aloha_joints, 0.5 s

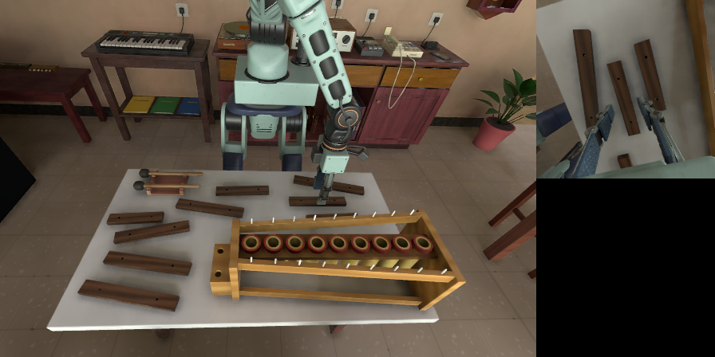R joints 9 52 41 127 -76 32 1, 355 168 796, 0 0 -100, 100 2 0, 52. Torso joints 392. Base. Camera 882 -42 1376, -71 6 -71, 3 100 5
[0.161, 0.908, 0.711, 2.217, -1.318, 0.561, 0.014, 0.38, 0.392, 0.000, 0.000, 0.000]

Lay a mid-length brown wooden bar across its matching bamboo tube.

[0.095, 0.962, 0.638, 2.195, -1.418, 0.530, 0.111, 0.16, 0.392, 0.000, 0.000, 0.000]
